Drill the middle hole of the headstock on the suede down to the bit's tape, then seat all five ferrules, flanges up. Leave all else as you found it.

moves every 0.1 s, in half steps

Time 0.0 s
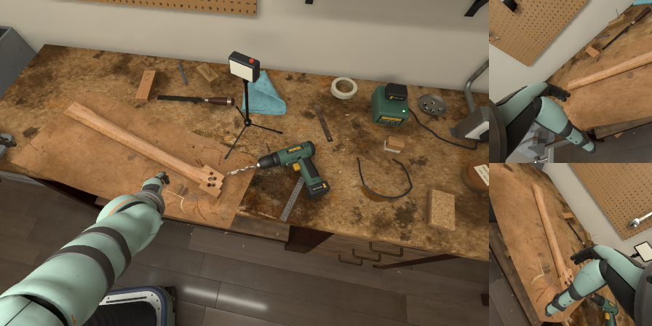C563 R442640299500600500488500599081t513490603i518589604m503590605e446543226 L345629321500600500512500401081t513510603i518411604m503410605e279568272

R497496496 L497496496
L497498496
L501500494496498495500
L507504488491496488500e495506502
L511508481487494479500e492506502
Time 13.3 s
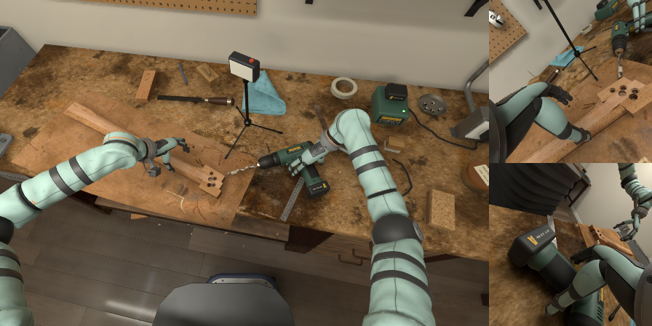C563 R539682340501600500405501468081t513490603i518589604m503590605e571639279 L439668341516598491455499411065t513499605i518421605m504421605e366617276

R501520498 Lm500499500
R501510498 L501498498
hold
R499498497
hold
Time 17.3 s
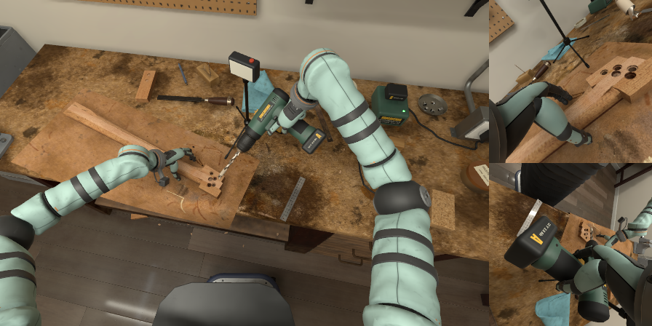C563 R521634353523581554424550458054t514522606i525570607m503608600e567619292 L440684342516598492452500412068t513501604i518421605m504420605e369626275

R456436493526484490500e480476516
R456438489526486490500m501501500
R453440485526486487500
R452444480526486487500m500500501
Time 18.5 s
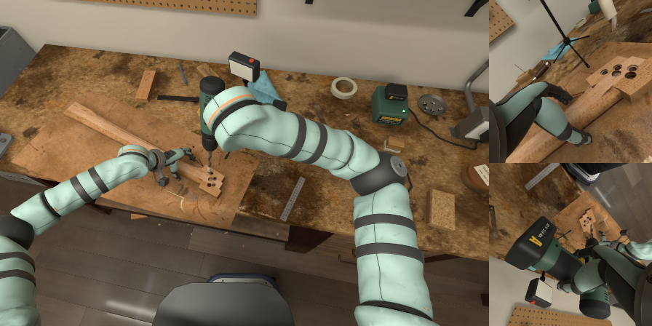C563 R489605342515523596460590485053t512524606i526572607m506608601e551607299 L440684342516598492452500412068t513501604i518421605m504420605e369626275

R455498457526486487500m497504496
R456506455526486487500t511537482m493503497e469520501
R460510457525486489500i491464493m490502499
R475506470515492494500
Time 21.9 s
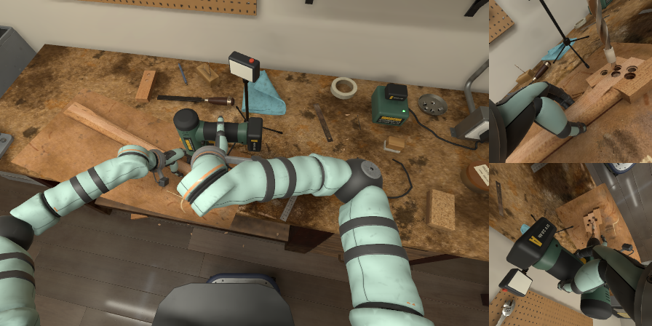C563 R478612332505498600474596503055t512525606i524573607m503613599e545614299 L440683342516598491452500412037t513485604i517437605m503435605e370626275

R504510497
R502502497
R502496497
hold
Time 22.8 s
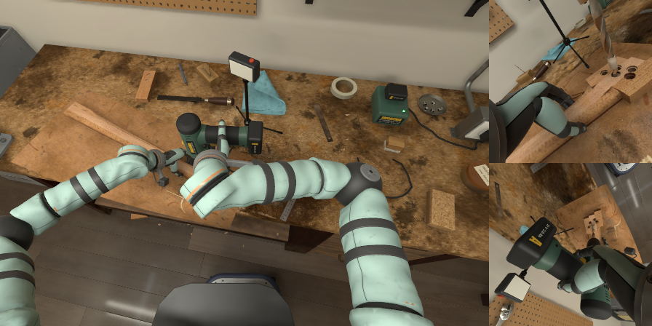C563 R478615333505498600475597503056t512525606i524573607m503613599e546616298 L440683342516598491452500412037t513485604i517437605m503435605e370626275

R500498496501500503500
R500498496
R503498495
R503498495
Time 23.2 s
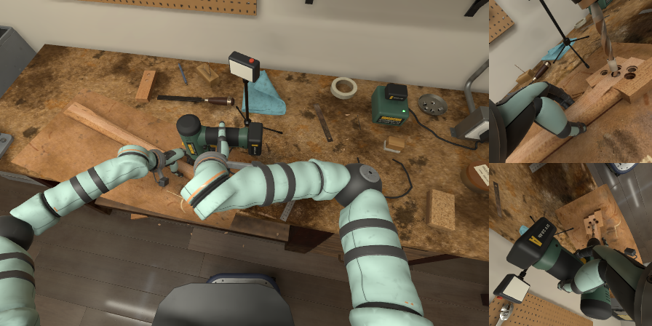C563 R478616332505498600474597503056t512525606i524573607m503613599e546616298 L440683342516598491452500412037t513485604i517437605m503435605e370626275

R502498497
R501498498
R502498497
R502498497
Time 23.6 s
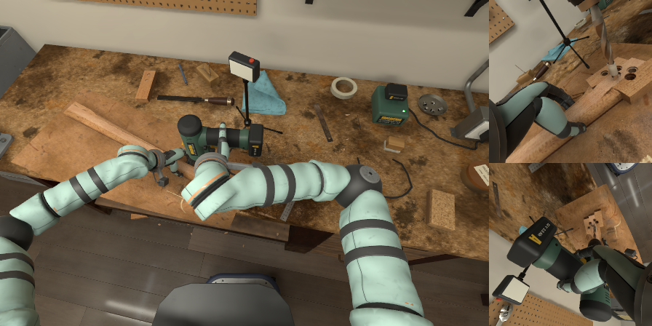C563 R478617332505498600474597503056t513525606i524573607m502613598e546617298 L440683342516598492452500412036t513485604i517437605m503436605e369626275

R501498498
R501500498
hold
hold
hold
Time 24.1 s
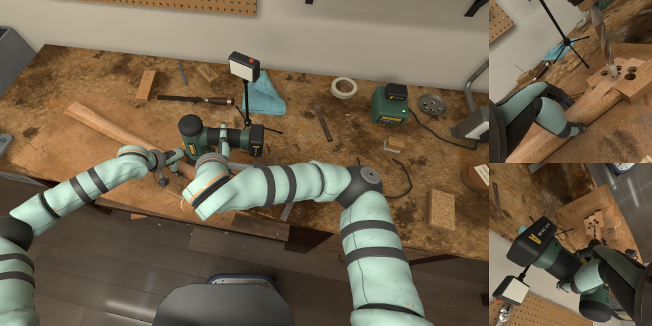C563 R478617332505498600474597503056t514524606i524573607m501613598e546617298 L440683342516598492452500412036t512485604i517437605m503436605e370626275

hold
R499492497
R499486497
R499484497
R501482498
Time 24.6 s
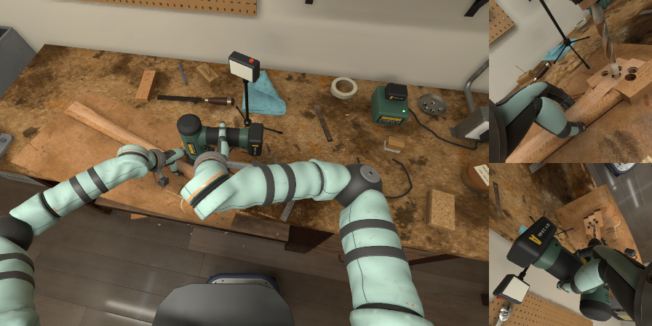C563 R478616332505498600474597503056t513525606i524573607m502614598e546616298 L440683342516598492452500412034t513484604i517438605m503436605e370626275

Lt503472491i500519495m501511497
R502490497 Lt502477494i500515497m501509498
Lt501482496i500512498m500507498
Lt500487498i500508499m500505499
Lt500493499i500505499m500503499
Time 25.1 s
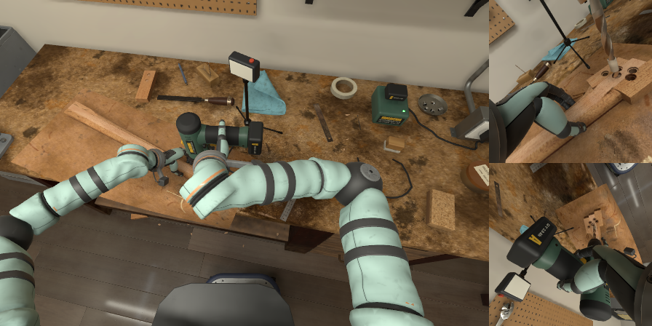C563 R478615332505498600474597503056t513525606i524573607m502614598e546615298 L440683342516598492452500412035t513485604i518437605m504436605e370626275

Lt500494499i500504499
Lm500502499
R502492497500500500500
R503492499501500498500e500504500 Lt500491499m500503499
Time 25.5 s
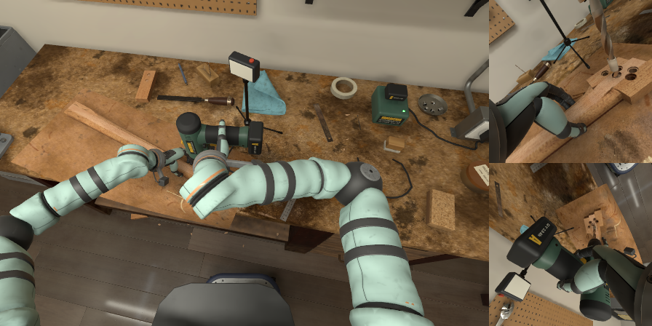C563 R478615332505498600475597503056t513525606i524573607m502614598e546615298 L440683342516598492452500412037t513486604i518437605m504435605e370626275

R503492499501500498500 Lt500490499i499506500
R503494499498500499500
R502496497 Lt501488499i500508499m500505500
R502498497
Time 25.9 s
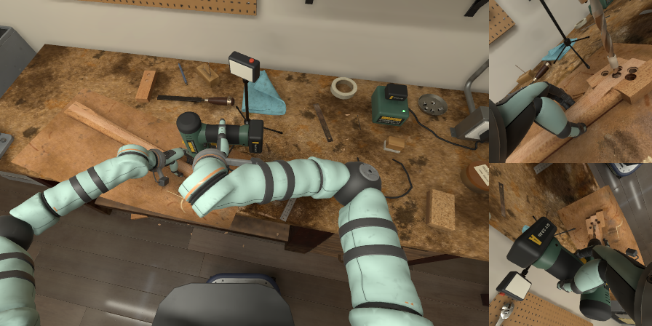C563 R478615333505498600477597503056t513525606i524573607m502614598e545615298 L440683342516598492452500412037t513486604i518437606m504435605e369626275

R502498497
R502498497
R502498497
R502498497
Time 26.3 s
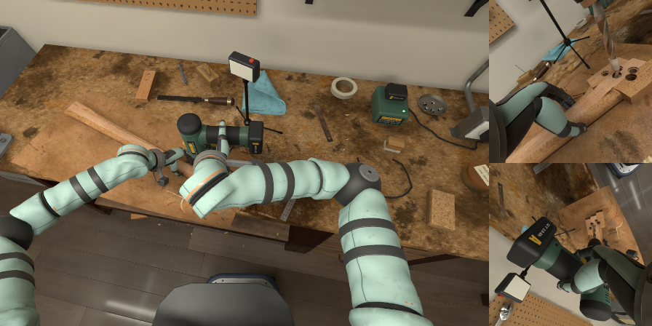C563 R478616333505498600477597503056t513525606i524573607m502614598e546616298 L440683342516598492452500412037t513486605i518437605m504436605e369626275

R502498497
R502498497
hold
hold
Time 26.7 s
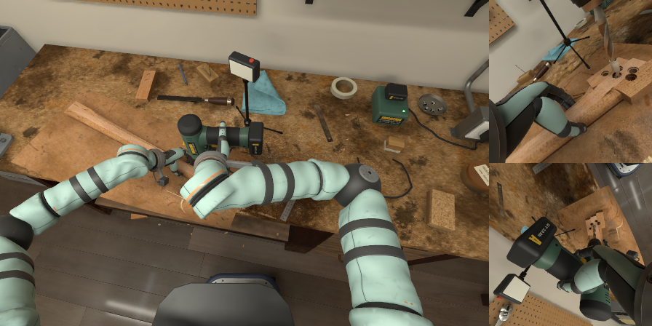C563 R478616333505498600477597503056t513525606i524573607m502614598e546617298 L440683342516598492452500412037t513486605i518437605m504436605e369626275

hold
R500494496
hold
R499494497
hold
R499494497
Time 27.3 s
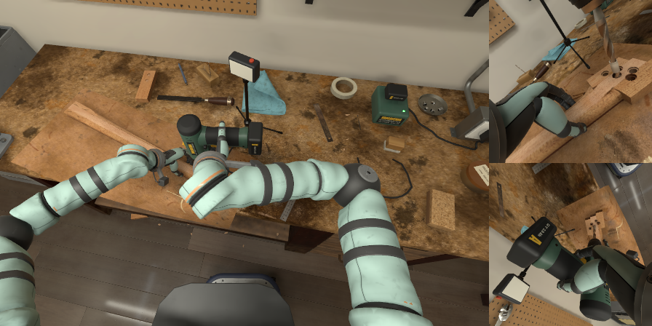C563 R478617333505498600477597503056t513525606i524573607m502614598e545617298 L440683342516598492452500412037t513486605i518437605m504436605e369626275

hold
R500496496
hold
R502496497
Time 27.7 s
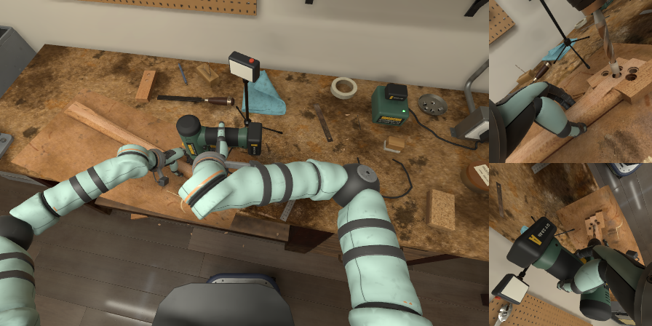C563 R478617333505498600477597503056t513525606i524573607m502614598e545617298 L440683342516598492452500412037t513486605i518437605m504436605e369626275

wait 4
R502496497
hold
hold
R501496498502500501500
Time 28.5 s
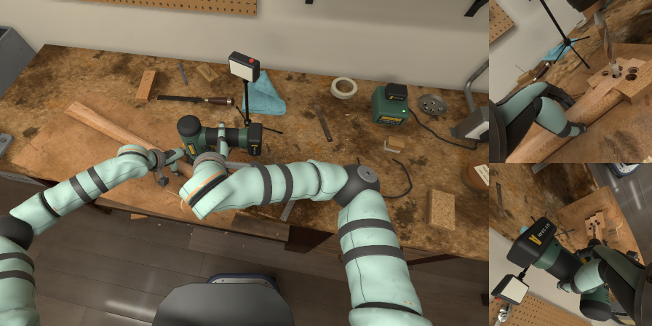C563 R478617333505498600477597503056t513525606i524573607m502614598e545617298 L440683342516598492452500412036t513486605i518437605m504436605e369626275

R501498498
R500498496500500500500
R500498496501500498500
Lt500491499i499505499m500503499
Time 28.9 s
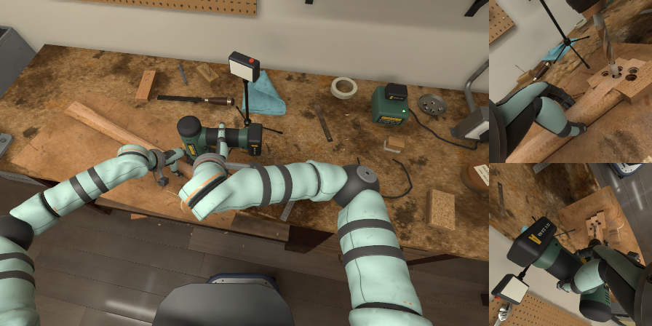C563 R478618333505497600479598504056t514524606i524573607m501614598e545617298 L440683342516598492452500412036t513485605i518437605m504435605e369626275

Lt500493499i499504499m500502499
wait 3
R501496498499500502500
hold
hold
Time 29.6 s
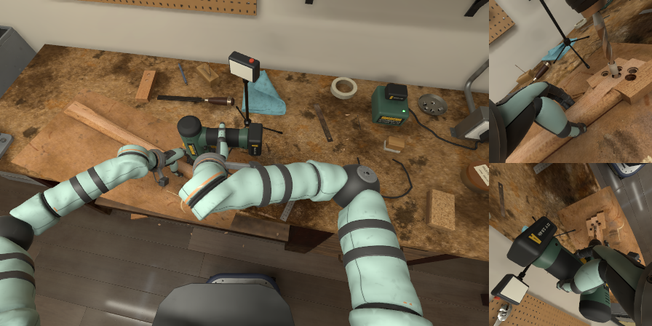C563 R478618333504497600479598504056t514524606i524573607m501614598e545617298 L440683342516598492452500412037t513486605i517437605m504435605e370626275

R502496497499500502500
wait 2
R499498497
R499498497497500501500
hold
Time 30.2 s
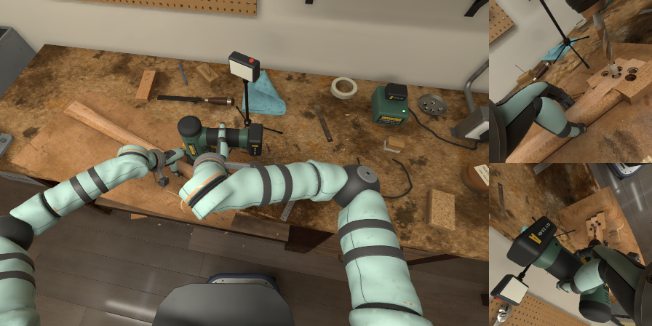C563 R478618333504498600479598503056t514524606i524573607m501614598e545617298 L440683342516598492452500412037t513486605i517437605m504435605e370626275

hold
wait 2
R500496496497500501500
hold
R499496497497500501500
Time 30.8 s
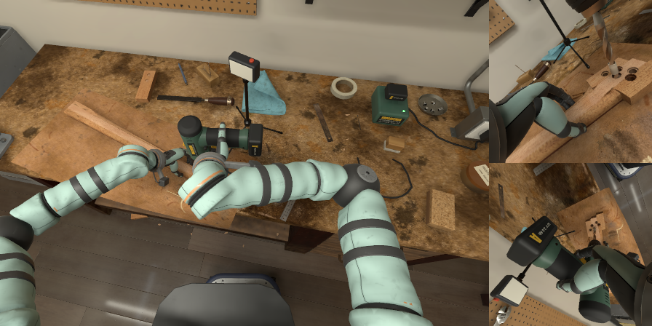C563 R478618333505499600479598502056t514524606i524573607m501614598e545617298 L440683342516598492452500412037t513486605i517437605m504435605e370626275

hold
R502496497497500501500
R502498497
hold
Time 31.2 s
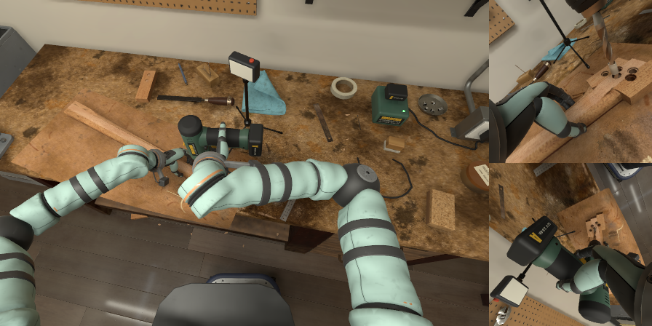C563 R478618333505499600479598502057t515524606i524573607m501614598e545616298 L440683342516598492452500412037t513486605i517437605m504435605e369626275

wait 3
R499496497
hold
R500494496
R500494496497500501500
hold
hold
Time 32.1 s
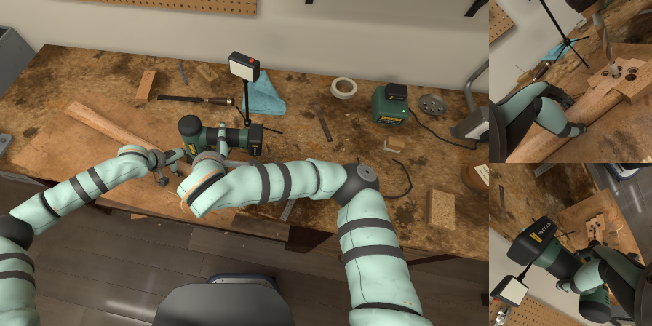C563 R478618333505499600480598502057t515524606i524573607m501614598e545616298 L440683342516598492452500412037t513486605i517437605m504435605e369626275

hold
R500494496498498499500
hold
Rm498500500
R502494497497500501500m499499501
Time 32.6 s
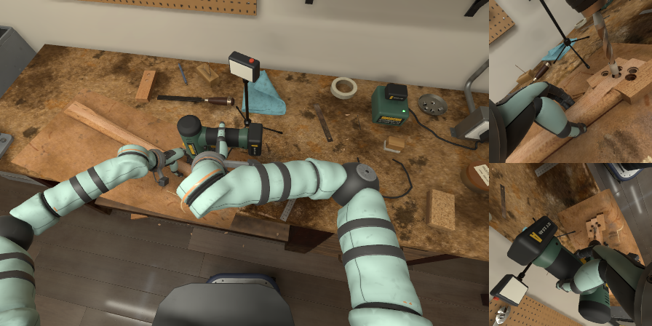C563 R478617333504499600481598502057t515524606i524573607m500614598e545616298 L440683342516598492452500412037t513486605i517437605m504435605e369626275

R502494497497500498500m500498501
Rm501497501
Lt501490499i500506499m500503500
Rm501497502
Lt501488498i500508499m500504500
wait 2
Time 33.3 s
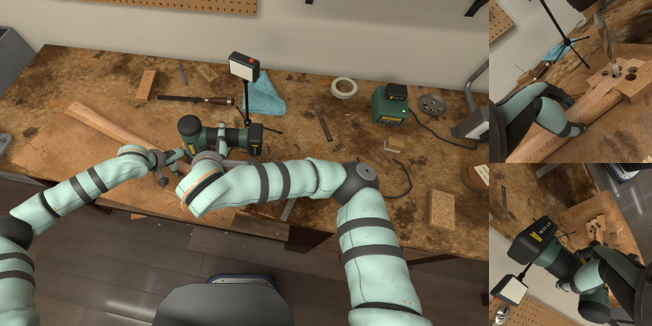C563 R478617333505499600482598501054t515524606i524573607m502609601e544615299 L440683342516598492452500412037t513485604i518437605m504435605e369626275

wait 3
R505496496
hold
R502494497
hold
hold
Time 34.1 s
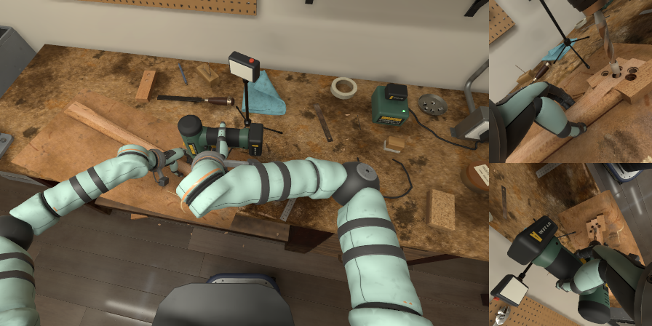C563 R478617333505499600482598501054t515524606i524573607m502609601e545615299 L440683342516598492452500412037t513485604i518437605m504435605e369626275

R502496497
R502498497
R502498497498500499500
R502500497
R502500497498500499500 Lt500494499i500504499m499502499
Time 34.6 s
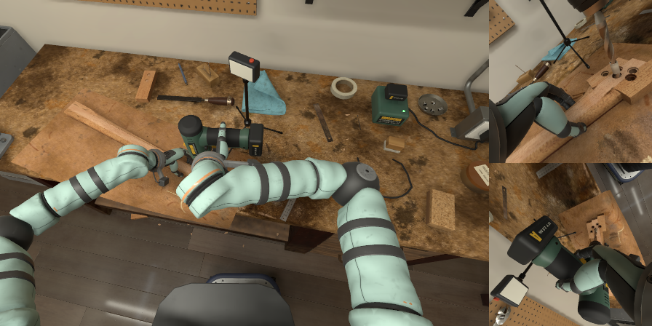C563 R478618333505499600482598502054t516524606i524573607m502609601e545616298 L440683342516598492452500412036t513485604i518437605m504435606e369626275

hold
R500498496498500499500
hold
hold
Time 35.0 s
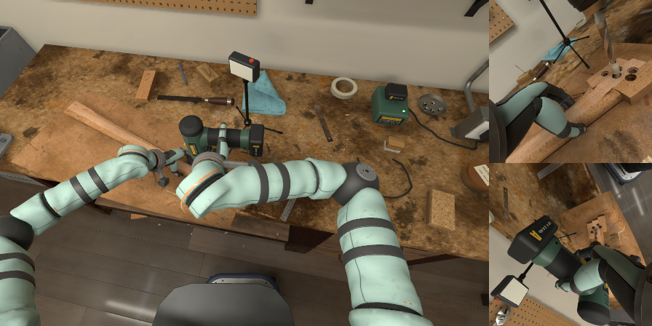C563 R478618333505499600483599502054t516524606i524573607m502609601e544615299 L440683342516598492452500412037t513486604i518437605m503435605e370626275

Rm501492502
Rm501482505
Rm501472507
Rm500468504
